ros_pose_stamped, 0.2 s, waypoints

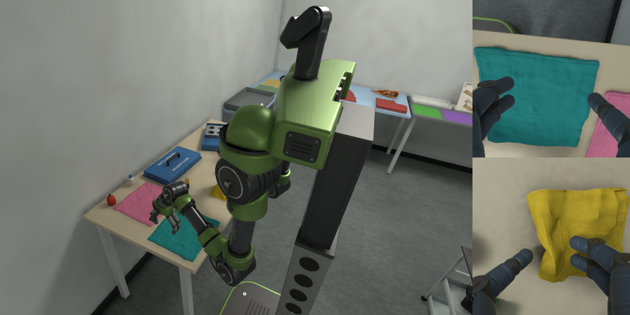R 423 -391 41, 0 14 -99, 1 99 14, 42, tips 0 -30 146, 12 29 147, -12 29 146. L 478 97 120, 0 0 -100, 100 0 0, 84, tips 0 51 146, 12 -50 147, -12 -50 147. Base. Camera -83 687 1014, 32 -76 -56, -90 -42 6
right_pose: {position: {x: 0.4233, y: -0.3913, z: 0.0407}, orientation: {x: -0.003, y: -0.997, z: -0.071, w: 0.001}}
right_gripper: {position: 0.0419}
right_thumb: {thumb_x: 0.0000, thumb_y: -0.0299, thumb_z: 0.1456}
right_index: {index_x: 0.0115, index_y: 0.0292, index_z: 0.1467}
right_middle: {middle_x: -0.0115, middle_y: 0.0290, middle_z: 0.1462}
left_pose: {position: {x: 0.4784, y: 0.0967, z: 0.1201}, orientation: {x: 0.706, y: 0.709, z: 0.001, w: 0.001}}
left_gripper: {position: 0.0845}
left_thumb: {thumb_x: 0.0000, thumb_y: 0.0514, thumb_z: 0.1458}
left_index: {index_x: 0.0115, index_y: -0.0502, index_z: 0.1473}
left_middle: {middle_x: -0.0115, middle_y: -0.0502, middle_z: 0.1469}
base: {forward: 0.0000, left: 0.0000, turn_left: 0.000}

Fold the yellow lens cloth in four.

right_pose: {position: {x: 0.4230, y: -0.3913, z: 0.0251}, orientation: {x: -0.003, y: -0.997, z: -0.071, w: 0.001}}
right_thumb: {thumb_x: 0.0000, thumb_y: -0.0303, thumb_z: 0.1454}
right_index: {index_x: 0.0115, index_y: 0.0304, index_z: 0.1467}
right_middle: {middle_x: -0.0115, middle_y: 0.0296, middle_z: 0.1461}
left_pose: {position: {x: 0.4784, y: 0.0976, z: 0.1200}, orientation: {x: 0.703, y: 0.711, z: 0.001, w: 0.001}}
left_gripper: {position: 0.0846}
left_thumb: {thumb_x: 0.0000, thumb_y: 0.0519, thumb_z: 0.1458}
left_index: {index_x: 0.0115, index_y: -0.0506, index_z: 0.1472}
left_middle: {middle_x: -0.0115, middle_y: -0.0502, middle_z: 0.1470}
base: {forward: 0.0000, left: -0.0006, turn_left: 0.000}
